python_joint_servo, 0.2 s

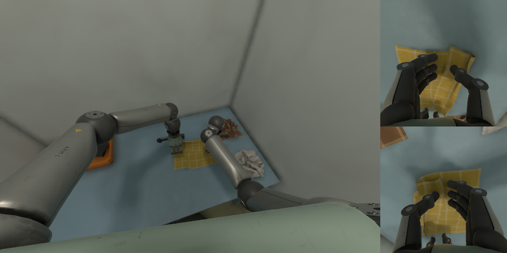R joints 18 2 -23 80 61 -102 137, 534 -179 844, 0 2 -100, -100 -6 0, 16, tips 0 -18 145, 23 16 147, 0 16 147, -23 15 146. L joints 73 4 -106 59 -66 -6 -31, 555 24 844, -1 0 -100, 100 5 -1, 25, tips 0 22 145, 23 -20 146, 0 -21 146, -23 -20 147. Torso joints 870. Base. Head -7 52. Camera 131 -10 1590, 61 -7 -79, -12 -99 0
right.servo_j([0.322, 0.038, -0.397, 1.397, 1.068, -1.773, 2.392])
right.gripper.move(0.016)
right.move_thumb(0.000, -0.018, 0.145)
right.move_index(0.023, 0.016, 0.147)
right.move_middle(0.000, 0.016, 0.147)
right.move_ring(-0.023, 0.015, 0.146)
left.servo_j([1.267, 0.072, -1.853, 1.026, -1.158, -0.102, -0.549])
left.gripper.move(0.025)
left.move_thumb(0.000, 0.022, 0.145)
left.move_index(0.023, -0.020, 0.146)
left.move_middle(0.000, -0.021, 0.146)
left.move_ring(-0.023, -0.020, 0.147)
torso.move(0.870)
base.move(0.000, 0.000, 0.000)
head.move(-0.120, 0.902)

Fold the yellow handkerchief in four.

right.servo_j([0.323, 0.019, -0.372, 1.367, 1.060, -1.753, 2.377])
right.move_ring(-0.023, 0.016, 0.147)
left.servo_j([1.257, 0.064, -1.859, 1.005, -1.148, -0.100, -0.559])
left.move_index(0.023, -0.021, 0.146)
left.move_ring(-0.023, -0.020, 0.146)
head.move(-0.117, 0.901)
